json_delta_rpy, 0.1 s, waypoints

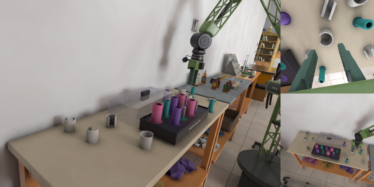R 821 -122 109, 1 0 -100, -83 -55 -1, 47. Base. Camera 1486 743 332, -36 -89 -29, -93 34 11

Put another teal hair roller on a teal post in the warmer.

{"arm": {"position": {"x": -62.5, "y": -62.7, "z": -18.6}, "rotation": {"roll": 0.2, "pitch": 0.2, "yaw": -0.1}}, "base": {"forward": -0.3, "left": -0.3, "turn_left": 0.0}}
